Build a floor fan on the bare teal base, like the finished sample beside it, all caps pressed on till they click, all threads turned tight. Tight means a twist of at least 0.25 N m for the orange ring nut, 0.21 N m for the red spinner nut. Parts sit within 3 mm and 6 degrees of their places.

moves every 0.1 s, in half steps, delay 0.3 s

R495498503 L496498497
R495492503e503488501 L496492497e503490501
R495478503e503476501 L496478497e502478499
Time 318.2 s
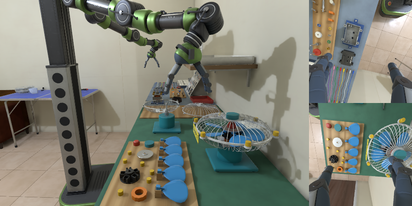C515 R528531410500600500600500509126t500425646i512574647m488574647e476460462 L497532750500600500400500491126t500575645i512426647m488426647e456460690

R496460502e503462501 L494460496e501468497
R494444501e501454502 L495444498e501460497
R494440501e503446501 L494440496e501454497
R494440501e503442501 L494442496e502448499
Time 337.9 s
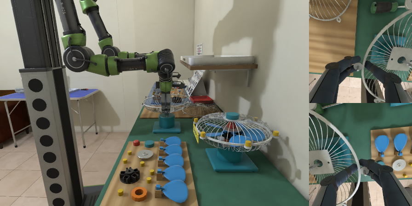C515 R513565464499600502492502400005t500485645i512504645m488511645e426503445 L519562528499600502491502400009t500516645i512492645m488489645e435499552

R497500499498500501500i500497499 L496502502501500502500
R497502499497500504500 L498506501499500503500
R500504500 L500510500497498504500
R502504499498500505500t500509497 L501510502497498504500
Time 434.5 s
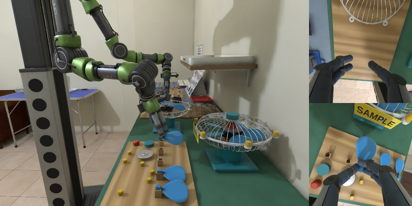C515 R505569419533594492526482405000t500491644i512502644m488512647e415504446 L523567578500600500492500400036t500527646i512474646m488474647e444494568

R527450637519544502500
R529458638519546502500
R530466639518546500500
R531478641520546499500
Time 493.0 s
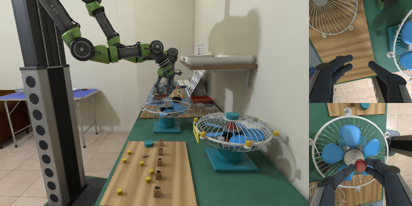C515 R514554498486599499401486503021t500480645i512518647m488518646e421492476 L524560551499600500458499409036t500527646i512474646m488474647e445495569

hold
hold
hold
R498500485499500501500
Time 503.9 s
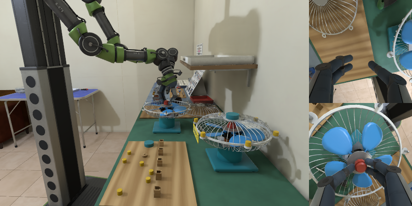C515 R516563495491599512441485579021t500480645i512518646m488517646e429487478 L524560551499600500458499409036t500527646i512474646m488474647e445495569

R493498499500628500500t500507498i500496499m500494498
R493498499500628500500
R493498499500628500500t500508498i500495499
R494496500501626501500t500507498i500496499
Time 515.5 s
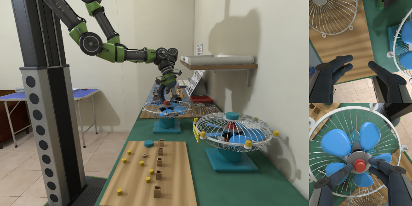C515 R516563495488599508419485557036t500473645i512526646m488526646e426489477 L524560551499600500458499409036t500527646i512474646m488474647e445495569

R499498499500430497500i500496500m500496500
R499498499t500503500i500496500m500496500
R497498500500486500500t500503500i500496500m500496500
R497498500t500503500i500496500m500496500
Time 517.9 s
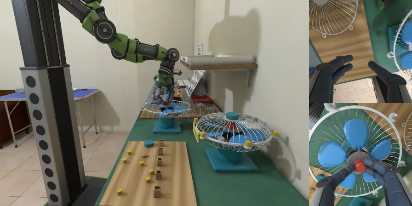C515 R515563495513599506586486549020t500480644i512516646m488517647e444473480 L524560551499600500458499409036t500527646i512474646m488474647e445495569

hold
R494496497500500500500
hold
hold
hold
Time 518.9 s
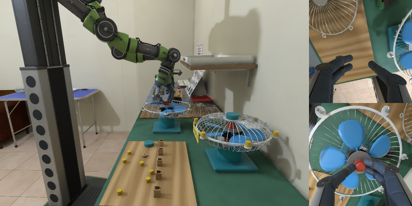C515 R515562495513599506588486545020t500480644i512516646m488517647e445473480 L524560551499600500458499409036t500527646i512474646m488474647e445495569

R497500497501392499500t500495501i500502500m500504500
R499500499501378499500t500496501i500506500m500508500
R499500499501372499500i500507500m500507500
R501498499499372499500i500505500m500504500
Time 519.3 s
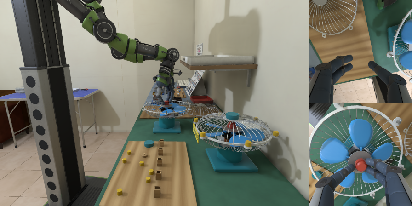C515 R515562495508599511562486577027t500476644i512520647m488521647e442476481 L524560550499600500458499409036t500527646i512474646m488474647e445495569

R501498499499372499500t500499501i500502500m500501500
R501498499499372499500m500499500
R499498499499372499500
R499498499500374497500
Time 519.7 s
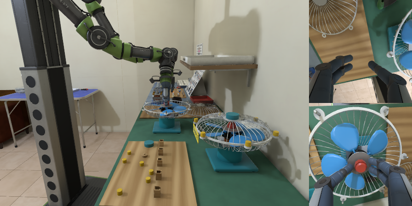C515 R515563495498599514491486599036t500474645i512526647m488527647e434483480 L524560551499600500458499409036t500527646i512474646m488474647e445495569

R499498499501374499500
R500498500501374499500
R500498500501376499500t500505500i500495500m500495500
R500498500500392497500t500506500m500494500
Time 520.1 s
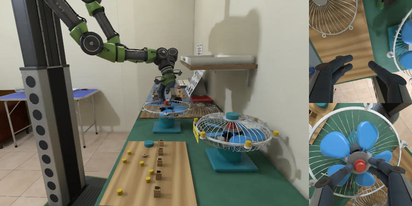C515 R515563495489599509425485564036t500473646i512526647m488526647e426489478 L524560551499600500458499409036t500527646i512474646m488474647e445495569

R500498500500414497500t500506500i500494500m500494500
R499498499499448499500t500500499i500494500m500494500
Ri500494500m500494500
R496498499i500494500m500494500
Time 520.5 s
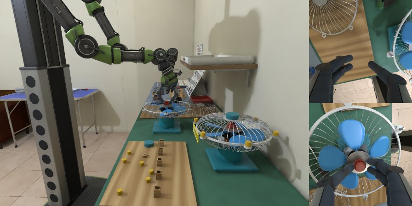C515 R516563495486599501401486503027t500477646i512522647m488521647e423491475 L524560550499600500458499409036t500527646i512474646m488474647e445495569

R496498499501502499500i500494500m500499500
R497500497501524499500t500502500i500498499m500497499
R497500497500550500500t500507498i500496497m500494497
R497500497500582500500t500509497i500495497m500493497
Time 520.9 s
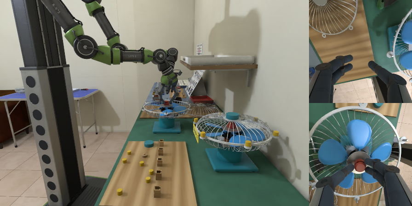C515 R516562495486599499401486493023t500476645i512516647m488517647e423491474 L524560551500600500458499409036t500527646i512474646m488474647e445495569

R497498497500606500500
R496498496500622500500t500508498
R496498496500628500500m500493498
R496498496500630500500
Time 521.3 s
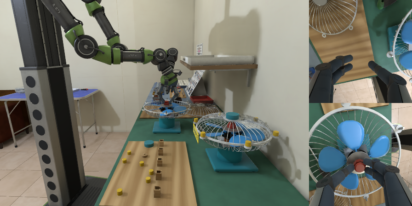C515 R516563495487599505407486534020t500478645i512515646m488516646e424490476 L524560550499600500458499409036t500527646i512474646m488474647e445495569

R494498495499630499500
R494498495497628500500
R493498496499628501500
R493498496499628501500t500508498i500494499m500491497
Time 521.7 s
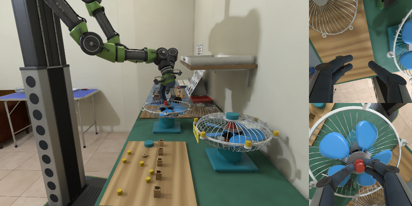C515 R515563495494599514457485589020t500478645i512515646m488516647e430486479 L524560551499600500458499409036t500527646i512474646m488474647e445495569

R491498498500628500500i500493498
R491498498499628501500t500509497i500492498m500489496
R491498498499626501500t500509497
R491498498500610503500
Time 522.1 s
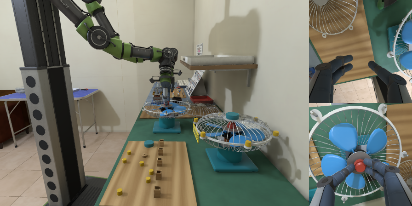C515 R515563495505599513532486594020t500479645i512516646m488517647e438479481 L524560551499600500458499409036t500527646i512474646m488474647e445495569

R491498498501586501500t500507498i500493498m500491497
R493498496501550501500t500502499i500498499m500497499
R493498496501516501500t500499500i500501500m500501500
R493498496500478500500t500497500i500502500m500502500
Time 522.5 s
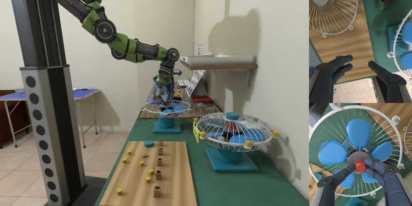C515 R515563495512599507583486553020t500480645i512516647m488517647e444473481 L524560551499600500458499409036t500527646i512474646m488474647e445495569

R496498496501448499500t500496500i500502499m500502499
R498500496501416499500t500495500i500503499m500503499
R500500497501394499500t500496500i500507499m500507499
R501498499500380500500t500498501i500507500m500507500
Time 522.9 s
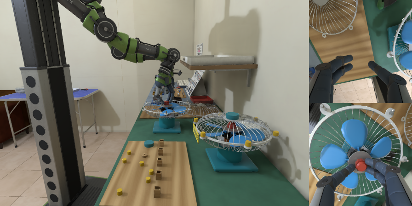C515 R515562495511599507581486556026t500477645i512520647m488520647e444474480 L524560551499600500458499409036t500527646i512474646m488474647e445495569

R499498499500374500500t500499501i500504500m500504500
R500496500499372499500m500501500
R499498499499372499500t500499500
R500498497499374499500m500499500
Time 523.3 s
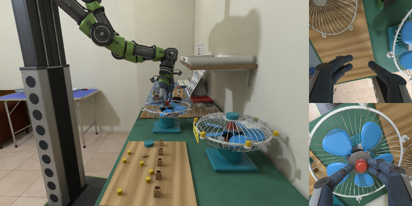C515 R515563495504599514528486595036t500474645i512527646m488527646e438479481 L524560550499600500458499409036t500527646i512474646m488474647e445495569

R500498497500374500500
R500498500500374500500
R500498500501374499500
R499498501500374497500
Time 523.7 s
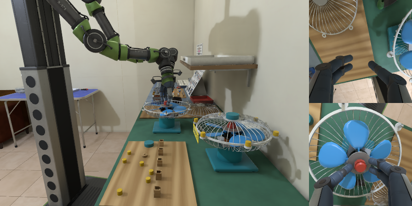C515 R515563495493599513454486588037t500473645i512527646m488526646e430486479 L524560551499600500458499409036t500527646i512474646m488474647e445495569

R500498500500376497500t500504500i500497500m500496500
R499498501500392497500t500505500i500496500m500495500
R499498499501414499500i500496500
R497498497501448499500t500505500i500496500m500495500
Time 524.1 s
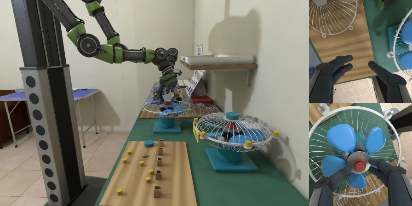C515 R516563495486599505406485532035t500473645i512526646m488525646e424490476 L524560551499600500458499409036t500527646i512474646m488474647e445495569

Rt500499500i500496500m500495500
Rt500499500i500496500
R497500500500502500500i500496500m500495500
R496500499500524500500i500496500m500495500
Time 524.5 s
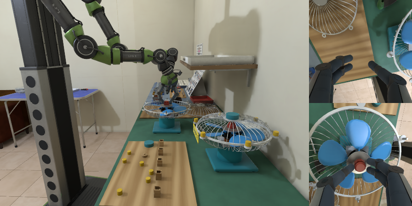C515 R516562495486599499401486493026t500477646i512521646m488519646e423491474 L524560550499600500458499409036t500527646i512474646m488474647e445495569

R497500497500550500500i500496500m500498500
R497498497500582500500i500496500m500501500
R498498496499606501500i500496501
R497498494500622500500i500496501
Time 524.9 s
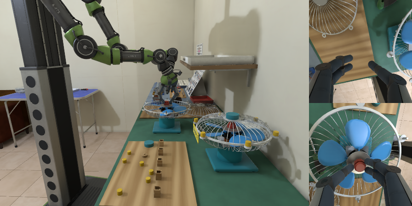C515 R516563495486599501401486505023t500476646i512517646m488516647e423491475 L524560551499600500458499409036t500527646i512474646m488474647e445495569

R496498496499628499500t500505498i500499499m500495498
R497498497499630499500t500509497i500496497m500491497
R497498497497630500500t500512496i500493496m500488496
R497498497499628501500
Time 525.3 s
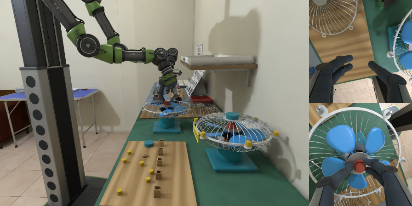C515 R515563495489599510426485566023t500476645i512514647m488518647e426489477 L524560550499600500458499409036t500527646i512474646m488474647e445495569

R497496497499628501500
R496496496499630501500
R496498496499630501500
R494498497499630501500m500488496
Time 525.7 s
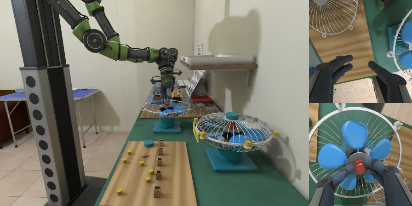C515 R515563495499599515494485599019t500479644i512513646m488517647e434483480 L524560551500600500458499409036t500527646i512474646m488474647e445495569

R494496497499626501500
R493496496499610501500
R494496495501588501500
R494496495501554501500
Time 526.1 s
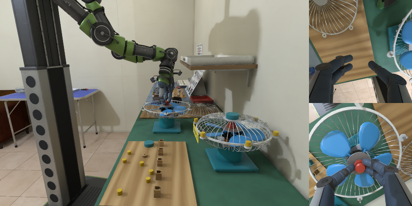C515 R515563496510599510565486575019t500479644i512513646m488517647e442475481 L524560551499600500458499409036t500527646i512474646m488474647e445495569

R493498493501526501500
hold
hold
hold
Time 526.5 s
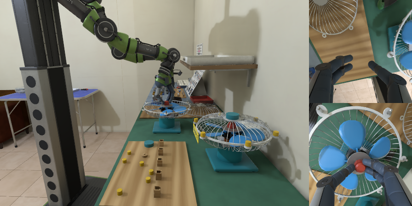C515 R515563496513599506589486544019t500479644i512513646m488518647e445473480 L524560551499600500458499409036t500527646i512474646m488474647e445495569

R494498497500500500500
hold
hold
R496496496
R496498499500500500500
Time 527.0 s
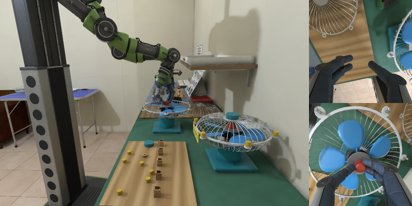C515 R515563496513599505589486544019t500479644i512514646m488518647e445473480 L524560551499600500458499409036t500527646i512474646m488474647e445495569

hold
hold
hold
R496498499500500500500t500508497i500494498m500487495
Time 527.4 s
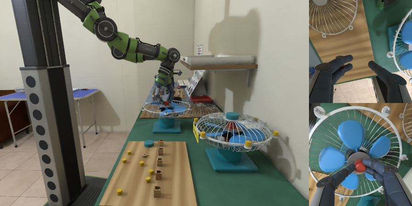C515 R515563496513599505589486544019t500479644i512513646m488518647e445473481 L524560551499600500458499409036t500527646i512474646m488474647e445495569

hold
hold
hold
R494496495501496501500t500507498i500496499m500490497
R493496490503490503500t500503500i500499500m500496499
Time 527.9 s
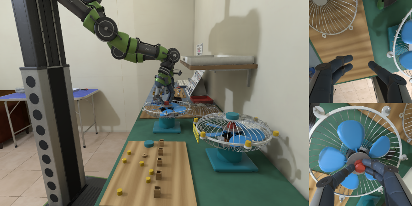C515 R515563496514599504589486543019t500479644i512513645m488517646e445472481 L524560551499600500458499409036t500527646i512474646m488474647e445495569

R493496490503470503500t500499500i500501500m500501500
R494498492501448501500t500498500i500502500m500502500
R495498493500416500500t500496499i500502499m500503499
R497498494500394500500t500495500i500502499m500504500
R498498496500378500500i500508500m500507500
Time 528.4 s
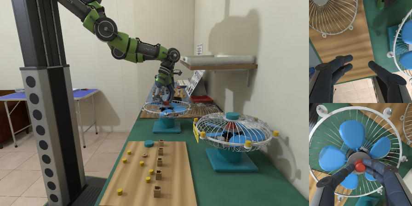C515 R515562495512599507584486552022t500478645i512516646m488519647e444474481 L524560551499600500458499409036t500527646i512474646m488474647e445495569

R500498497500374500500t500499501i500509500m500505500
R499498499500374500500t500500501
R499498499499374499500t500500501i500503500
R499498499499374499500
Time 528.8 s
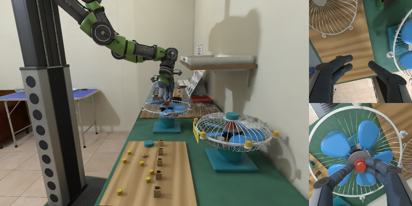C515 R515563495505599513537486592032t500473644i512522646m488524647e438479481 L524560550499600500458499409036t500527646i512474646m488474647e445495569

R499498499499372499500
R500498500500372500500
R500500500500374500500
R500498500501374499500
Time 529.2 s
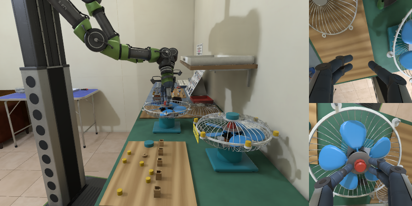C515 R515563495494599513463486592036t500473646i512527646m488526646e430486479 L524560551499600500458499409036t500527646i512474646m488474647e445495569

R500498500500378497500t500504500i500497500m500496500
R499498499500392497500t500505500i500496500
R499498499500414497500t500505500i500496500m500496500
R499498499501448499500t500502500i500496500m500496500
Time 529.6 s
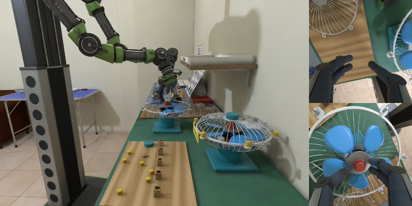C515 R516563495486599506410485540036t500473646i512526646m488526646e424490476 L524560551499600500458499409036t500527646i512474646m488474647e445495569

R497498500t500500499i500496500m500496500
R497498500500492500500t500499499i500496500m500496500
R496498499500502500500t500499500i500496500m500496500
R497498497500524500500i500496500m500496500
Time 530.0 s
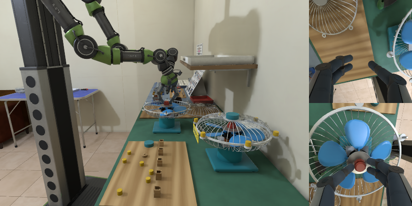C515 R516563495486599499401486494027t500477646i512522646m488521646e423491474 L524560550499600500458499409036t500527646i512474646m488474647e445495569

R497498497500550500500i500496500m500496500
R497498497500582500500i500496500m500501500
R496498496500606500500i500496500m500501500
R497500494500622500500t500505499i500499500m500497499
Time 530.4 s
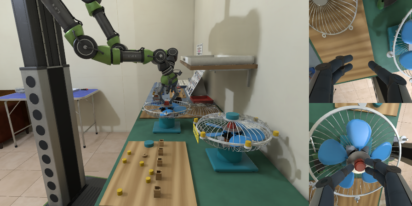C515 R516563495486599500401486500024t500476645i512517646m488517647e423491475 L524560551499600500458499409036t500527646i512474646m488474647e445495569

R496500496499628499500t500509497i500496498m500493498
R497498497499630499500t500513496i500494497m500490497
R497498497499630499500t500511496m500489496
R497498497500628500500i500494498
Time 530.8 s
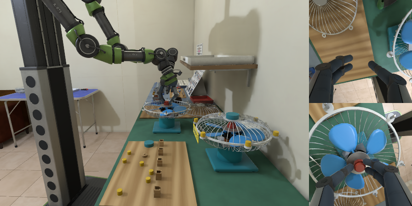C515 R515563495488599509420485559022t500477645i512514646m488517647e426489477 L524560550499600500458499409036t500527646i512474646m488474647e445495569

R494498497499628501500m500488496
R494498497499628501500
R494498497499630501500
R494498497499630501500
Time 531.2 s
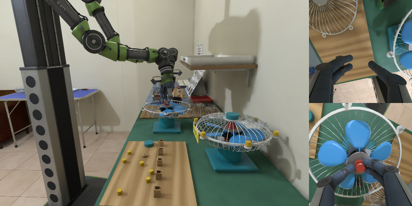C515 R515563495498599515484485598019t500479645i512513645m488517646e434483480 L524560551500600500458499409036t500527646i512474646m488474647e445495569

R494498497500626500500
R493496496501610501500
R493498496501588501500
R493498496500554503500
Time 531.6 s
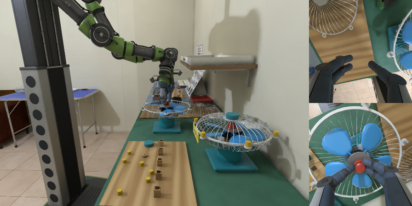C515 R515563495509599511557486581019t500479645i512513645m488517646e442476481 L524560551499600500458499409036t500527646i512474646m488474647e445495569

R494498495500526503500
hold
hold
hold
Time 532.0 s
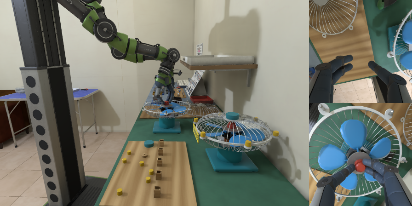C515 R515563496513599506588486545018t500480644i512514646m488517646e445473480 L524560551499600500458499409036t500527646i512474646m488474647e445495569

hold
hold
Rt500507498i500492497m500487496
hold
R494498497500500500500
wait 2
R496498496
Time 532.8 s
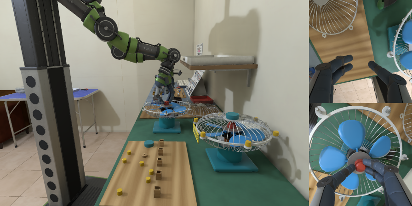C515 R515562496513599505589486544018t500480644i512514646m488517647e445472480 L524560551499600500458499409036t500527646i512474646m488474647e445495569

Rt500505499i500496499m500492498
R494498495503496500500t500501500i500499500m500499500
R493500493503484500500t500499500i500501500m500501500
R494500492503464500500t500498500i500503500m500503500
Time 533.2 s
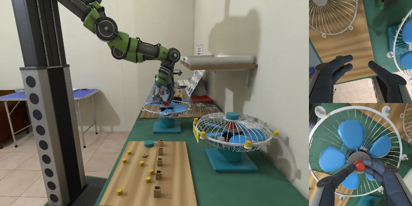C515 R515562496513599505589487544018t500480644i512513646m488516647e446472481 L524560551499600500458499409036t500527646i512474646m488474647e445495569

R495500493501438501500t500496500i500503500m500503500
R497500494501408501500t500494500i500507499m500508499
R498500496500386500500t500496500i500509499m500508499
R499498499500376500500i500509500m500505500
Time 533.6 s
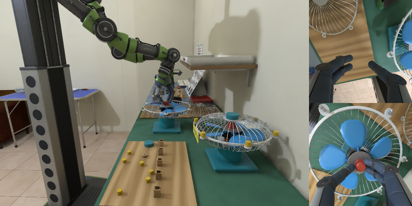C515 R515562495512599507583486555023t500478645i512517647m488519647e444474480 L524560551499600500458499409036t500527646i512474646m488474647e445495569

R499498499499372499500i500505500
R499498499496372499500t500500501i500501501
R499500499491372498500
R500500500490372496500m500499500
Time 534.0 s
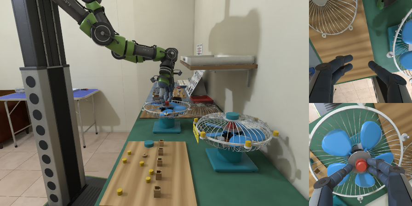C515 R515563495504599514531486594036t500473645i512526646m488527647e437480481 L524560550499600500458499409036t500527646i512474646m488474647e445495569

R499500501488372495500
R497500500491372492500
R497500500494374492500
R496502499495374490500
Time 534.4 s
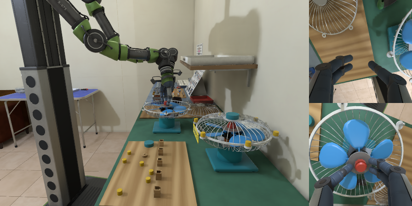C515 R516563495496599509456490589036t500473646i512526647m488526647e428487480 L524560551499600500458499409036t500527646i512474646m488474647e445495569

R497500500497380489500t500505500i500494500m500494500
R497500500498398490500
R500498497500424492500t500505500i500494500m500494500
R499500499500456494500t500500499i500494500m500494500
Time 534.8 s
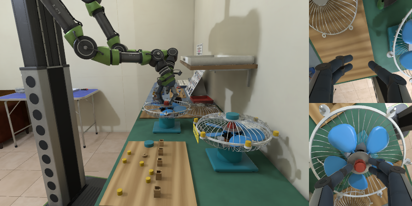C515 R515563495496600502406495533036t500473646i512526647m488526647e418494475 L524560551499600500458499409036t500527646i512474646m488474647e445495569

Rt500499500i500494500m500494500
R496498499i500494500m500494500
Ri500497500m500499500
Rt500510497i500493497m500493497
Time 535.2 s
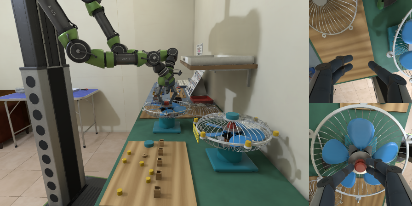C515 R516563495500600500400500491025t500477646i512519647m488519647e415495473 L524560550499600500458499409036t500527646i512474646m488474647e445495569

Rt500521491i500485493m500485493
Rt500530485i500478489m500477489
Rt500528486i500479490
Rt500527488m500477490
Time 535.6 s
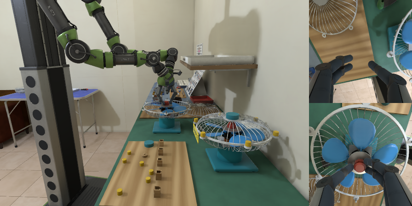C515 R515563495500600500400500490021t500477645i512515647m488516647e414496473 L524560551499600500458499409036t500527646i512474646m488474647e445495569

R499496499t500526488i500479490
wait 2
R500496497500516500500
R500496497500530500500
R500496497499542499500
